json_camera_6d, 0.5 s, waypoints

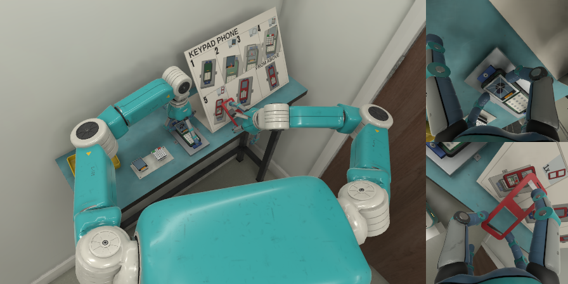R 99 -64 1012, -35 2 94, 80 -52 31, 42, tips 0 -28 123, 75 0 121, 0 28 123, -75 0 121. L -115 -58 1055, -4 57 82, 78 -49 38, 40, tips 0 27 111, 96 0 108, 0 -26 111, -95 0 110. Base. Camera 855, 4 -58 -82
{"right": {"position": [0.099, -0.064, 1.012], "rotation": [-0.489, -0.857, -0.164, 0.799, -0.515, 0.309], "gripper": 0.042, "thumb": [0.000, -0.028, 0.123], "index": [0.075, 0.000, 0.121], "middle": [0.000, 0.028, 0.123], "ring": [-0.075, 0.000, 0.121]}, "left": {"position": [-0.115, -0.058, 1.055], "rotation": [-0.623, -0.653, 0.430, 0.781, -0.493, 0.383], "gripper": 0.040, "thumb": [0.000, 0.027, 0.111], "index": [0.096, 0.000, 0.108], "middle": [0.000, -0.026, 0.111], "ring": [-0.095, 0.000, 0.110]}, "base": [0.000, 0.000, 0.000]}

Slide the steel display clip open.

{"right": {"position": [0.099, -0.064, 1.012], "rotation": [-0.489, -0.857, -0.165, 0.799, -0.515, 0.309], "gripper": 0.027, "thumb": [0.000, -0.010, 0.115], "index": [0.075, 0.000, 0.122], "middle": [0.000, 0.002, 0.111], "ring": [-0.075, 0.000, 0.122]}, "left": {"position": [-0.115, -0.058, 1.055], "rotation": [-0.624, -0.653, 0.429, 0.781, -0.493, 0.383], "gripper": 0.029, "thumb": [0.000, 0.021, 0.111], "index": [0.096, 0.000, 0.108], "middle": [0.000, -0.021, 0.111], "ring": [-0.097, 0.000, 0.108]}, "base": [0.000, 0.000, 0.000]}
